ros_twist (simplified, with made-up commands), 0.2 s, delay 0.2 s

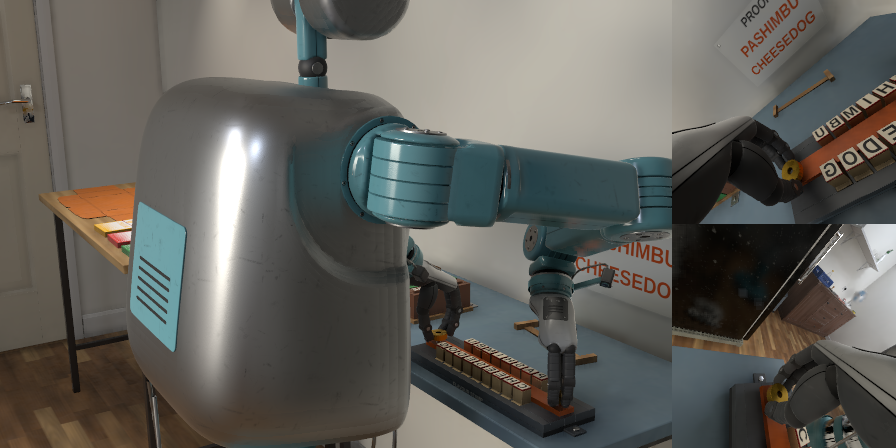R 398 -142 48, -2 -2 -100, -67 -74 3, 24, tips 16 28 125, 24 66 125, 6 67 125. L 397 148 49, 3 0 -100, -99 -16 -3, 25, tips 14 -26 125, 24 -66 125, 6 -65 126. Base. Camera -433 -982 589, 47 85 -24, 87 -49 -3

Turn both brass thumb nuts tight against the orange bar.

right_twist: {linear: {x: 0.000, y: -0.004, z: -0.002}, angular: {x: 0.00, y: 0.00, z: -0.89}}
right_gripper: {position: 0.008}
right_thumb: {thumb_x: 0.000, thumb_y: 0.000, thumb_z: 0.000}
right_index: {index_x: 0.000, index_y: 0.000, index_z: 0.000}
right_middle: {middle_x: 0.000, middle_y: 0.000, middle_z: 0.000}
left_twist: {linear: {x: 0.001, y: -0.001, z: -0.002}, angular: {x: -0.01, y: 0.00, z: -0.82}}
left_gripper: {position: 0.009}
left_thumb: {thumb_x: 0.000, thumb_y: 0.000, thumb_z: 0.000}
left_index: {index_x: 0.000, index_y: 0.000, index_z: 0.000}
left_middle: {middle_x: 0.000, middle_y: 0.000, middle_z: 0.000}
cmd_vel: {linear: {x: 0.000, y: 0.000}, angular: {z: 0.00}}
